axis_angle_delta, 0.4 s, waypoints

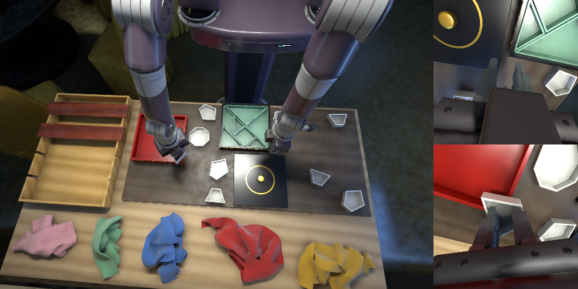R 432 -259 896, 0 1 -100, -52 85 1, 24. L 395 80 901, 0 0 -100, -100 -4 0, 27. Base. Camera 667 -79 1645, -34 -5 -94, -7 100 -3

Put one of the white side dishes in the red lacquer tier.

right position: -0.6 -7.6 -0.5; rotation: -0.01 0.00 1.00 47.5; gripper: 3.0
left position: 5.4 9.3 0.0; rotation: 0.01 0.00 1.00 45.1
base: 0.0 0.0 0.0
